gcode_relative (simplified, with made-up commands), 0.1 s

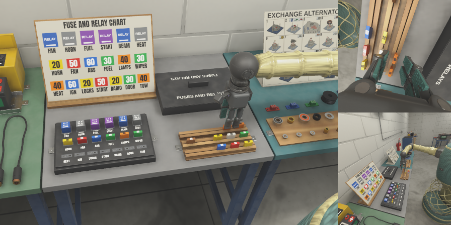R 616 -264 876, 0 0 -100, 90 -43 0, 40. Base. Camera 109 450 1747, 53 -46 -71, -60 -79 6

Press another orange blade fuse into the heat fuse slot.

G4 P0
